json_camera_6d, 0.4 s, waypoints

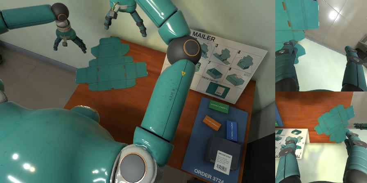R -46 -239 695, 1 46 89, -94 -30 17, 126, tips 0 -75 146, 12 74 147, -12 74 147. L -358 -227 974, -14 45 88, -99 -1 -15, 126, tips 0 75 145, 12 -74 147, -12 -74 147. Base. Camera 1644, -1 -46 -89
{"right": {"position": [-0.046, -0.239, 0.695], "rotation": [-0.342, 0.834, -0.433, -0.940, -0.297, 0.169], "gripper": 0.126, "thumb": [0.000, -0.075, 0.146], "index": [0.012, 0.074, 0.147], "middle": [-0.012, 0.074, 0.147]}, "left": {"position": [-0.358, -0.227, 0.974], "rotation": [0.065, 0.891, -0.450, -0.988, -0.005, -0.152], "gripper": 0.126, "thumb": [0.000, 0.075, 0.145], "index": [0.012, -0.074, 0.147], "middle": [-0.012, -0.074, 0.147]}, "base": [0.000, 0.000, 0.000]}

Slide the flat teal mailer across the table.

{"right": {"position": [-0.046, -0.240, 0.694], "rotation": [-0.341, 0.835, -0.432, -0.940, -0.297, 0.169], "gripper": 0.126, "thumb": [0.000, -0.075, 0.146], "index": [0.012, 0.074, 0.147], "middle": [-0.012, 0.074, 0.147]}, "left": {"position": [-0.354, -0.224, 0.969], "rotation": [0.117, 0.874, -0.471, -0.983, 0.034, -0.181], "gripper": 0.126, "thumb": [0.000, 0.075, 0.145], "index": [0.012, -0.074, 0.147], "middle": [-0.012, -0.074, 0.147]}, "base": [0.000, 0.000, 0.000]}
